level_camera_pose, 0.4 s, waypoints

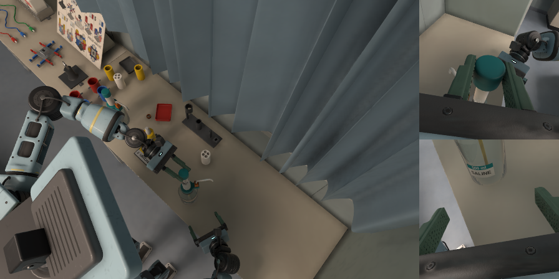R -15 1199 183, -41 50 76, 88 0 47, 110. L -85 955 312, 79 33 -52, -55 0 -84, 34. Base. Camera 1282, 1 91 42, 100 -1 0
R496800296459550576588500547110 L479739328579533448445500416034 B500500500

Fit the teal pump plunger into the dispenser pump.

L479744328579533448445500416000
